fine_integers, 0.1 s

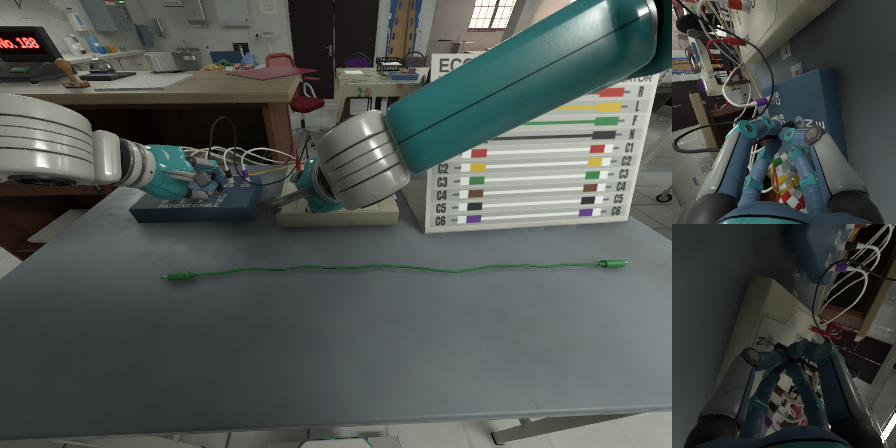R 509 22 922, 74 27 -62, 67 -37 64, 2, tips 0 -5 121, 14 0 122, 0 11 121, -4 0 122. L 542 217 925, 72 -27 -64, -67 -51 -54, 1, tips 0 2 120, 12 0 122, 0 -13 122, -6 0 123. Base. Head -2 41. Camera 160 -4 1149, 75 -3 -66, -4 -100 0
50883,2178,92219,20753,15867,12121,209,0,-486,12058,1407,0,12153,0,1063,12132,-427,0,12196,54179,21689,92488,-22665,14559,-12399,131,0,197,11985,1222,0,12188,0,-1273,12159,-597,0,12251,0,0,0,-419,7218

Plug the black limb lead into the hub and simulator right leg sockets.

51266,2070,91824,20739,15881,12134,0,0,1225,10848,-1220,0,10334,0,-1457,10214,2269,0,9898,54473,21884,92088,-22661,14569,-12390,0,0,-1326,10854,-1492,0,10177,0,1435,10249,2325,0,9833,-2,1,2,-405,7209
